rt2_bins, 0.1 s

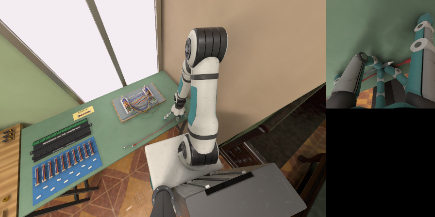R 394 -72 0, 0 0 -100, -95 -31 0, 7, tips 0 -7 132, 108 -35 133, 11 13 132, -6 8 133, -109 -36 133. Base. Camera 7 166 832, 50 -15 -85, -29 -96 0

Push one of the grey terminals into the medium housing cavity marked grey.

0 128 128 128 128 128 128 255 128 128 128 128 128 128 128 128 128 128 128 128 129 129 129 128 128 128
